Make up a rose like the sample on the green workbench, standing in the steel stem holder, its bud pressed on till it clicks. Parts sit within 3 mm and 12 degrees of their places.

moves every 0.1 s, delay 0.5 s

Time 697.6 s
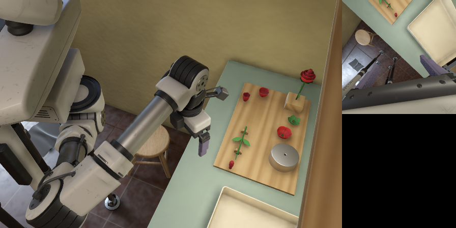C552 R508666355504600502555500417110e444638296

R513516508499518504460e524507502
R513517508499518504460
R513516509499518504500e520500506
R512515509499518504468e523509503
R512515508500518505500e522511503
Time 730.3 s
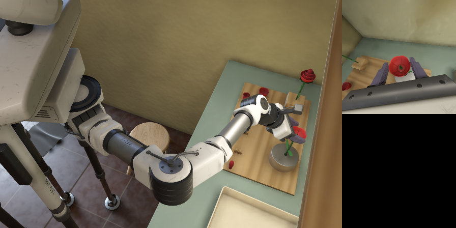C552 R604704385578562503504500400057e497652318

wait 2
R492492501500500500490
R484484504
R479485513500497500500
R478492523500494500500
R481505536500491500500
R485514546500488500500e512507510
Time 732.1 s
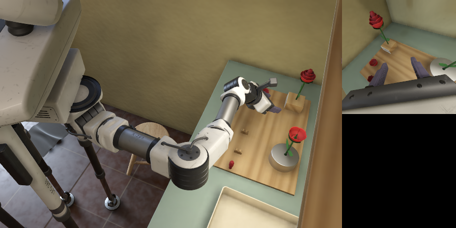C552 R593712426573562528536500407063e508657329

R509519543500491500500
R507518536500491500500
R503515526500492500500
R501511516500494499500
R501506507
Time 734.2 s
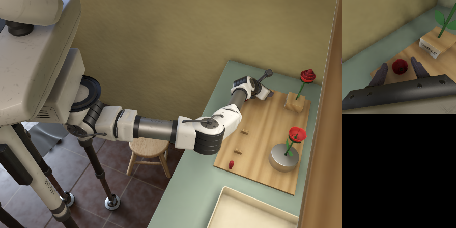C552 R601741469560562551564500424063e523677365

hold
hold
hold
R500500500500500500494
hold
hold
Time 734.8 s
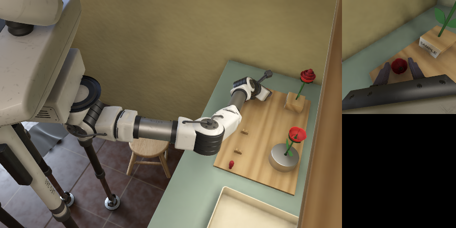C552 R602741469560562551564500424043e523678365

R500488498
R500476493500501500500
R501468481500504500500
R501466470500508500500e495476477
R502466460500510500500e492475471
R502469455500510500500e490476470
R502471453500510501500e488478470
R502472453500511501500
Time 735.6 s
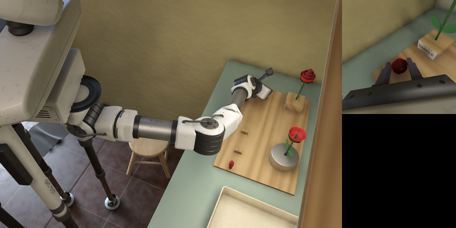C552 R602736467561561550564500423043e523675363

R502472453500511500500
R502472453500511500500
R502472453499511500500e484478478
R501472453499511500500e481476477
R501472453500510500500e481480478
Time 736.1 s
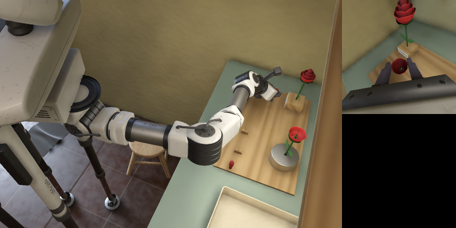C552 R602719446568562539550500413043e518662347

R502472453500509500500e480481479
R501473452500509500500e479481481
R501476452500510500500e481493479
R501483455500511501500e486505481
R501492460500511500500
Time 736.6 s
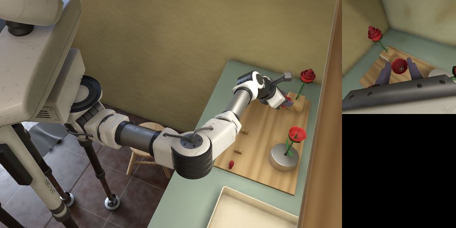C552 R603703420575562524530500405043e508652333

R501504470500508500500
R501512480500505500500
R501517490
R501516496
R500510499
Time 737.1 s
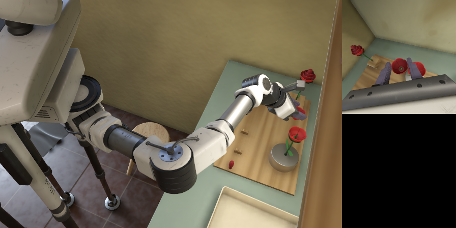C552 R603690394578562510512500401043e498646321

hold
hold
hold
hold
hold
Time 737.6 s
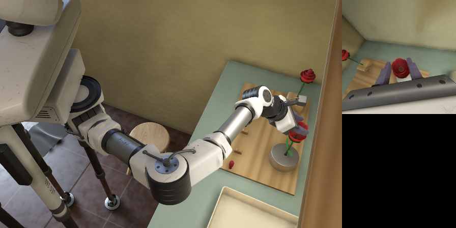C552 R604695385578562503504500400043e496650318

R501500501
R501502501
R501504501
R500505500
R500505500
R500505500
R500505500
R500506500
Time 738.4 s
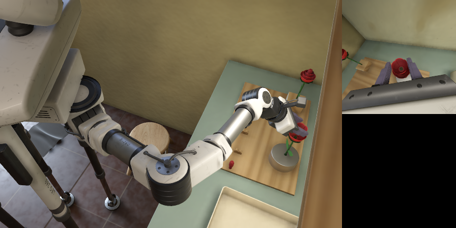C552 R604697385579562503504500400043e496651318

R500505500
R500504500
R500503500
R500502500
R500502500
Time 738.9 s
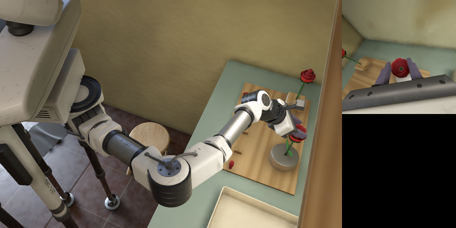C552 R604700385579562503504500400043e497652317

R500501500500500500516
hold
R500500500
hold
hold
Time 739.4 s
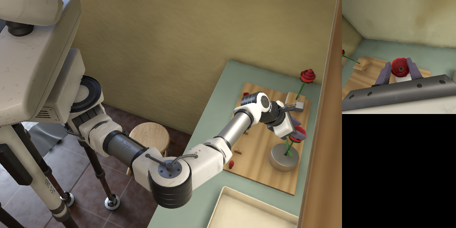C552 R604701385579562503504500400043e497654317

hold
hold
hold
R493492501500500500490
R485486504
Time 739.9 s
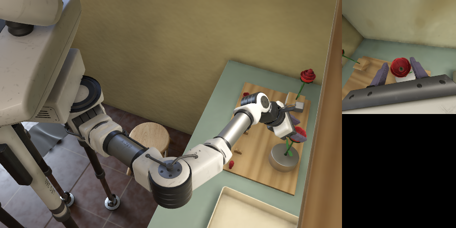C552 R604702385579562503504500400059e497654317

R481486512500499500500
R481493521500498500500e500489504
R484503533500496501500
R487512542499494501500
R490518546499494501500
R491521547500494500500
R491522547500494500500e521512523
